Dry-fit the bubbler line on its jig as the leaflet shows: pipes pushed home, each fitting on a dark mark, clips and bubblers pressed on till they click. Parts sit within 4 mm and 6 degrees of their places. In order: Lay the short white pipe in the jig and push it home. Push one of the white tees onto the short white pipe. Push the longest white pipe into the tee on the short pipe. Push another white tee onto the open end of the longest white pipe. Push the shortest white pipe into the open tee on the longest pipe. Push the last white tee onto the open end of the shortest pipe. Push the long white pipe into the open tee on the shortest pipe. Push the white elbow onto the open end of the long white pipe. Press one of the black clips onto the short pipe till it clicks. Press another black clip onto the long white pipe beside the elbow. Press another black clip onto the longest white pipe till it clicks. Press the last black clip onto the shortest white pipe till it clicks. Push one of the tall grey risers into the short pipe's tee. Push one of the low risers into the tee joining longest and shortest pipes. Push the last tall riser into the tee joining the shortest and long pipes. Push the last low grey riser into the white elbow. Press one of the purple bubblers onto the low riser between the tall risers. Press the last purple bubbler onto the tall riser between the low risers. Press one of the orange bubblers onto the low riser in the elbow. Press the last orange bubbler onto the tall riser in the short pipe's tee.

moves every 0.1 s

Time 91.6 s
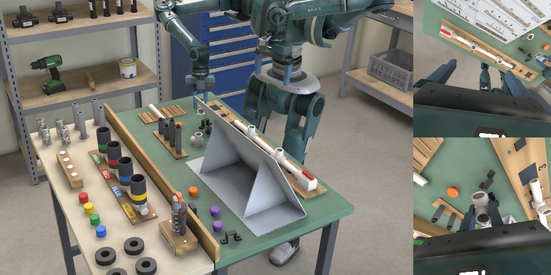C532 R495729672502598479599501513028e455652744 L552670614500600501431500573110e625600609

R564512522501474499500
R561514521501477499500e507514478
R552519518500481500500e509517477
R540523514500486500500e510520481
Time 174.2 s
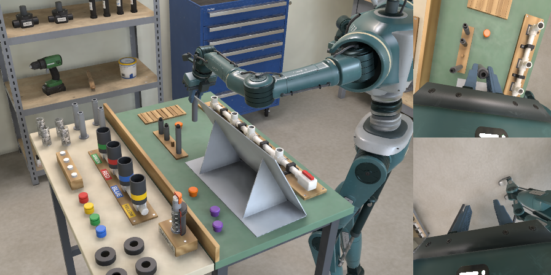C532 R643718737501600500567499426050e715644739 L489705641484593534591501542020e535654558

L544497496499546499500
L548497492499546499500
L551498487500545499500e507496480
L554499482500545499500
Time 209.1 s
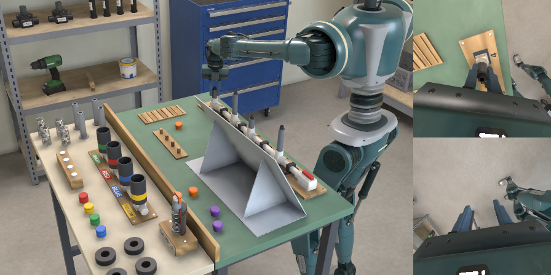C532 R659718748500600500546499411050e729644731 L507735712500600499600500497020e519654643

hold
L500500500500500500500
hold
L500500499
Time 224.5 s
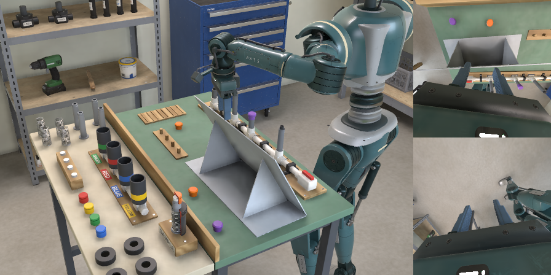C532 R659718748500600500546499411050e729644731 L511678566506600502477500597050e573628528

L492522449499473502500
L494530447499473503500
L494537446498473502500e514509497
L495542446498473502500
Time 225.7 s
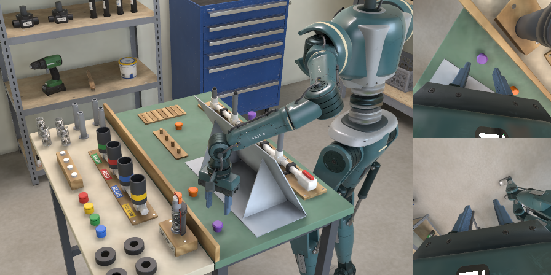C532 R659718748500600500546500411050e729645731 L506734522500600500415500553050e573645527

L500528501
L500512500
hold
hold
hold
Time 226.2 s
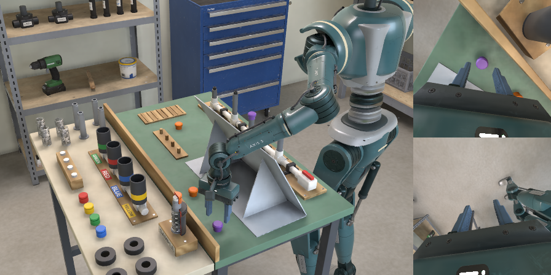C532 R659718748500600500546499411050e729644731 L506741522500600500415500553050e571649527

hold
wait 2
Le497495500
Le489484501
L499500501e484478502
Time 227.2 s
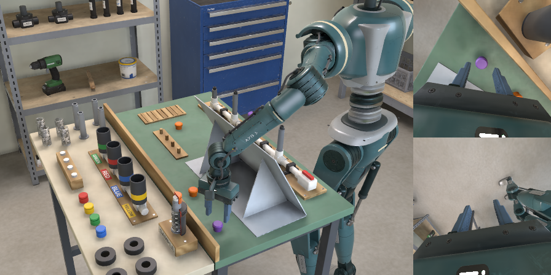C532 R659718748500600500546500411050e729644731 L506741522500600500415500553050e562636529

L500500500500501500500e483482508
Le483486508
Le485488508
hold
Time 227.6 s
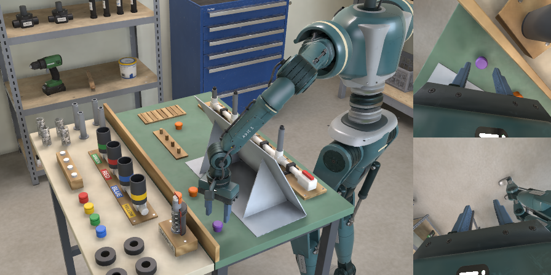C532 R659718748500600500546499411050e729644731 L506742522500600500415500553050e555630533

hold
L500500500
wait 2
L500505500
L500511500
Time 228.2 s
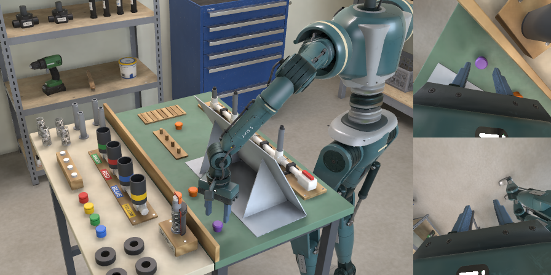C532 R659718748500600500546499411050e729644731 L506742522500600500415500553050e554630533

L500518499
L500522499500499500500
L500518499
L500511500
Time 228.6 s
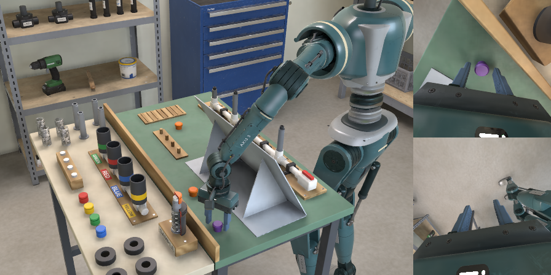C532 R659718748500600500546499411050e729644731 L506749522500600500415500553050e550635534

L501506500
hold
hold
hold
L500500500500500500460
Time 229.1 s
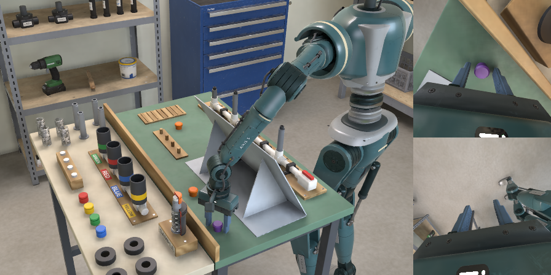C532 R659718748500600500546499411050e729644731 L507752522500600500415500552050e550636534

L500500500500500500460
L500500500500500500460
L500500500500500500463
hold
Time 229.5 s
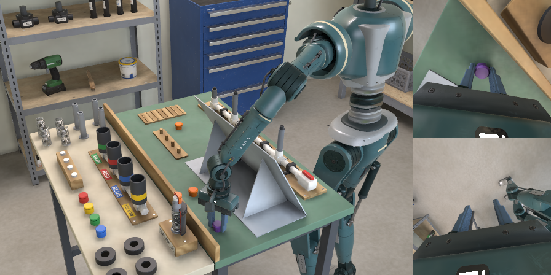C532 R659718748500600500546499411050e729644731 L507752522500600500415500552030e550636534

hold
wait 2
L500489500
L500474500
L501454499
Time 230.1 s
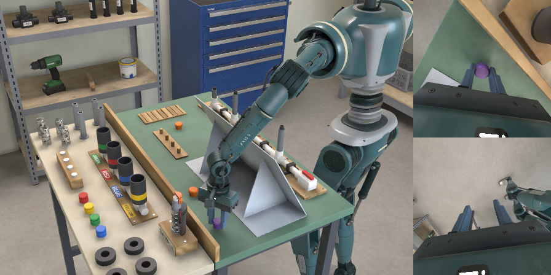C532 R659718748500600500546499411050e729644731 L507747522500600500415500552030e552633534

L500440500
L500433500
L500435503500502500500
L499443510501507500500
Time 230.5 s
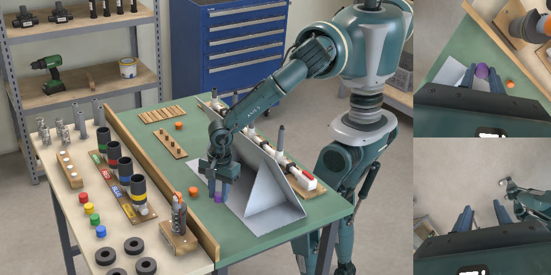C532 R659718748500600500546500411050e729644731 L507720522500600499415500553030e564617533

L498451519501513499500
L498457528500520499500
L497460537500527499500
L496461546501533500500
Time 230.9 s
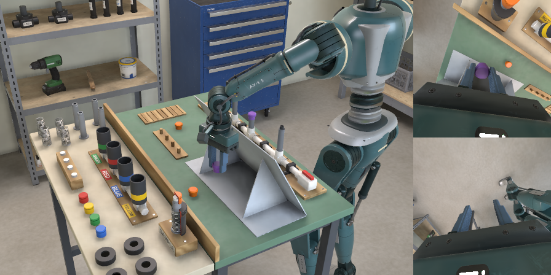C532 R659718748500600500546499411050e729644731 L506701533500600499433501574030e570608535

L495461553501538500500
L495464558500542499500
L495467561500544499500
L496471563501545499500
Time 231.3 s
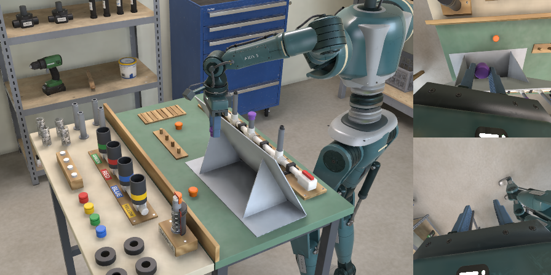C532 R659718748500600500546499411050e729644731 L504686557500600499486501599030e571605536

L497473564501544500500
L499478563501541500500
L500484561501537500500
L503489562500535499500
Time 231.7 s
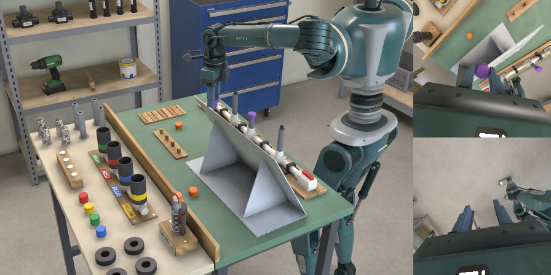C532 R659718748500600500546499411050e729644731 L503676583500600500545500589030e562607538

L505493565500534499500
L508498564501531500500
L509502560501527500500
L509504547501520500500
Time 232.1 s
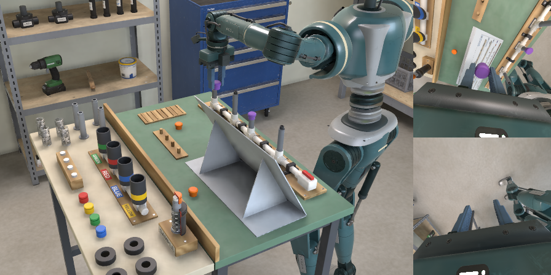C532 R659718748500600500546499411050e729644731 L506674609500600499580500560030e543616543

L508506536501514500500
L507506530501511500500
L507506529500510500500
L507507527500509500500e465576529
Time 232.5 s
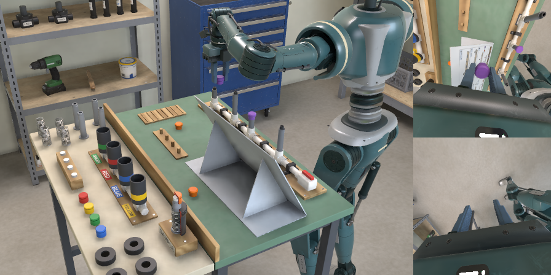C532 R659718748500600500546500411050e729644731 L509676621500600500589500546030e528632551

L507509526500507499500e471577536
L508509526500507500500
L509509527500508500500e484532535
L509509527500508500500e488518529
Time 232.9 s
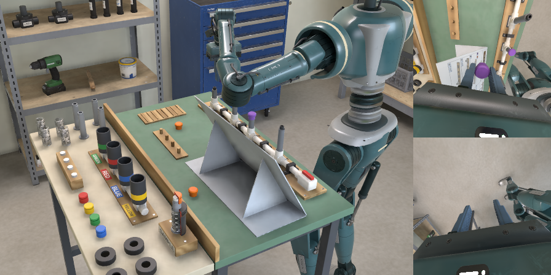C532 R659718748500600500546499411050e729644731 L513680634500600500594500534030e519657566

L512515537500510500500e486516537
L518523552500513500500e484514547
L521528561500515500500e484508553
L522530562501515500500e487499551
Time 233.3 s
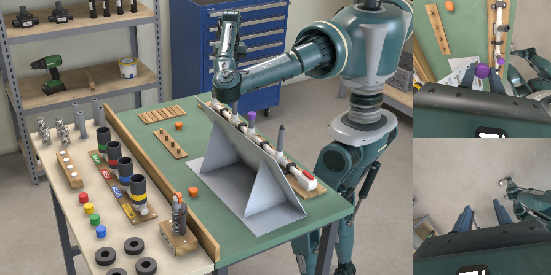C532 R659718748500600500546499411050e729644731 L520689653500600499599500516030e512662585

L520533557501514500500e491497546
L517535550501513500500e496503542
L512532535501509500500
L507525520501505500500
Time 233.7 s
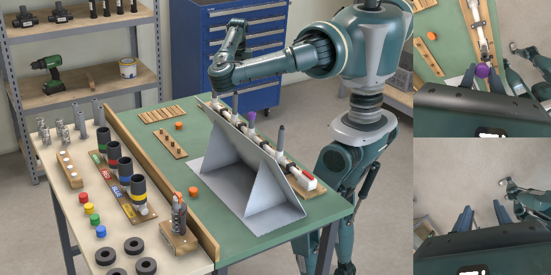C532 R659718748500600500546499411050e729644731 L527702674500600499600500499030e510663603

L503515508
hold
hold
L500500500
hold
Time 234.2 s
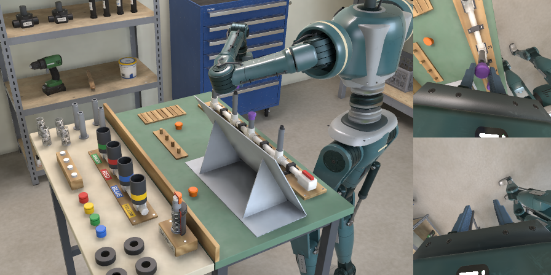C532 R659718748500600500546499411050e729644731 L527706676500600500600500497030e511665604

hold
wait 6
L500505500
L500511500500501499500
L500515500
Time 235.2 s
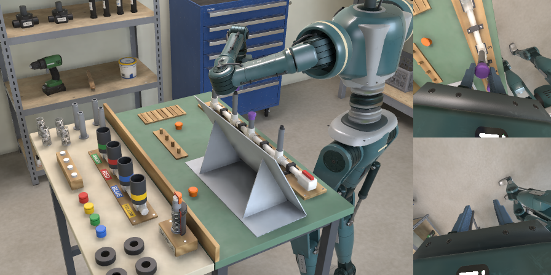C532 R659718748500600500546499411050e729644731 L528708676500600500600500497030e511666604

L500515500500500500500
L500514499
L500512499
L499510500
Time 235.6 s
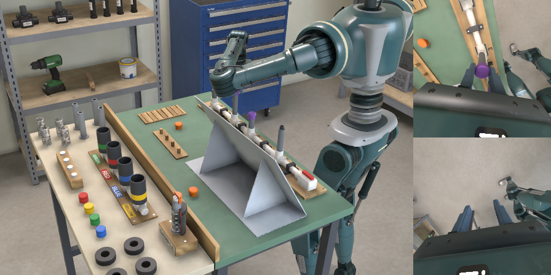C532 R659718748500600500546500411050e729644731 L527713676500600500600500497030e512668603

L500511499
L500512498
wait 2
L500505498
L500500498
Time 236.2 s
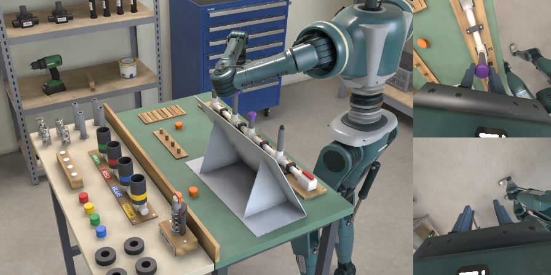C532 R659718748500600500546500411050e729644731 L527714676500600501600500497030e512668603

L500496499
L500494499
hold
L500498499
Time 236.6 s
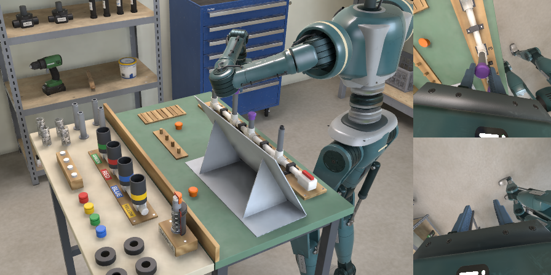C532 R659718748500600500546499411050e729644731 L527712676500600500600500497030e512668603

hold
hold
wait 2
L500502500
L500504500
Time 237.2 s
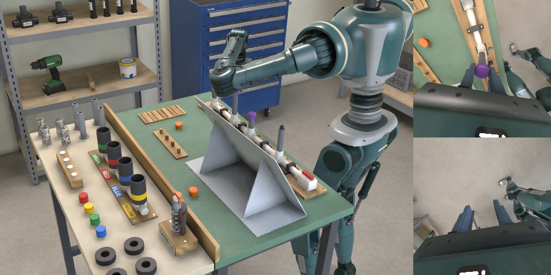C532 R659718748500600500546499411050e729644731 L527712676500600500600500497030e512668603

L501506500
L501505500
hold
L500501499500500500520
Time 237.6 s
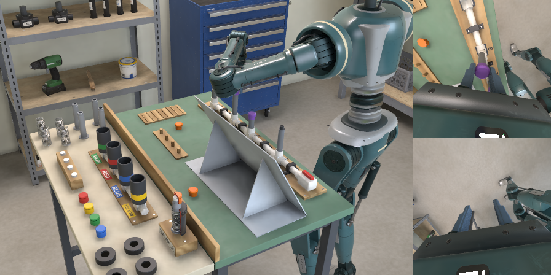C532 R659718748500600500546499411050e729644731 L527714676500600500600500497030e512668603

hold
hold
hold
hold
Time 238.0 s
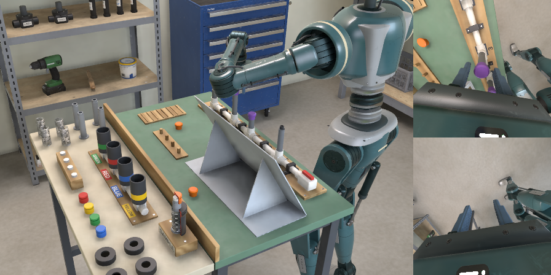C532 R659718748500600500546499411050e729644731 L527714676500600500600500497050e512668602

hold
L499489500
L497479501500499500500
L487473501501494500500
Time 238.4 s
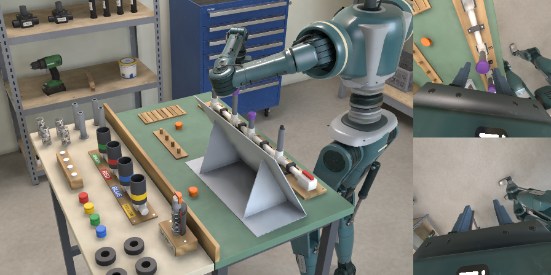C532 R659718748500600500546499411050e729644731 L526708676500600500600500498050e511667603

L475473501502488500500
L462481501503482500500
L453491501504478500500
L447507500505475501500
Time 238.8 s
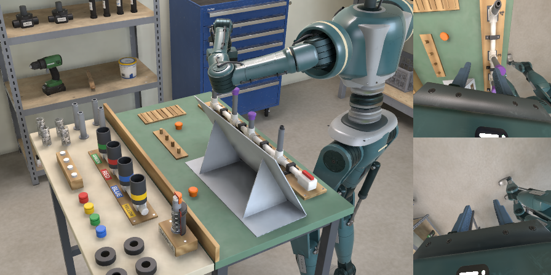C532 R659718748500600500546499411050e729644731 L513702676500600504598499521050e510663601

L444520498505472502500
L445534497505471503500e503507491
L447543497505471504500e504510494
L450550495505472505500e504512498
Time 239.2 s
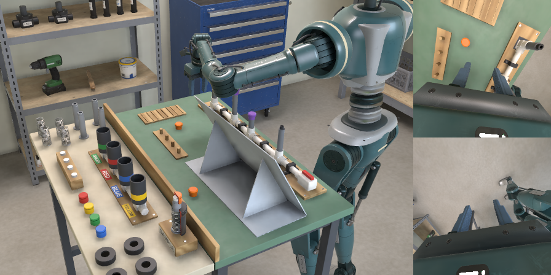C532 R659718748500600500546500411050e729644731 L487716675492599510578499563050e511665597

L454552495504474505500
L460551496503477504500
L468547497502482504500
L480537498502488503500
